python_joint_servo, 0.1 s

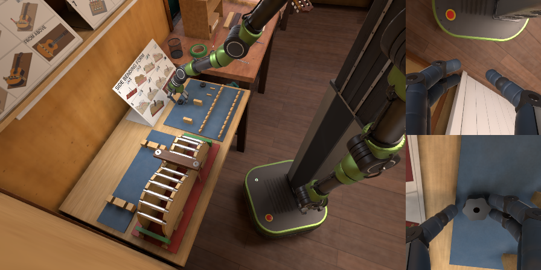R joints 30 27 32 24 -21 147, 560 -483 832, 0 0 -100, -95 30 0, 42, tips 0 -30 146, 12 29 147, -12 29 147. L joints -3 -17 40 2 -63 1, 35 220 661, 0 0 -100, -100 0 0, 34, tips 0 26 146, 12 -25 147, -12 -25 147. Torso joints 841. Base. Camera 483 480 1846, -1 -56 -83, -98 17 -10
right.servo_j([0.530, 0.467, 0.560, 0.424, -0.367, 2.573])
right.gripper.move(0.042)
right.move_thumb(0.000, -0.030, 0.146)
right.move_index(0.012, 0.029, 0.147)
right.move_middle(-0.012, 0.029, 0.147)
left.servo_j([-0.048, -0.299, 0.700, 0.033, -1.101, 0.023])
left.gripper.move(0.034)
left.move_thumb(0.000, 0.026, 0.146)
left.move_index(0.012, -0.025, 0.147)
left.move_middle(-0.012, -0.025, 0.147)
torso.move(0.841)
base.move(0.000, 0.000, 0.000)

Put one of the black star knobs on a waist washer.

right.servo_j([0.529, 0.475, 0.542, 0.430, -0.361, 2.567])
base.move(0.000, 0.000, 0.001)
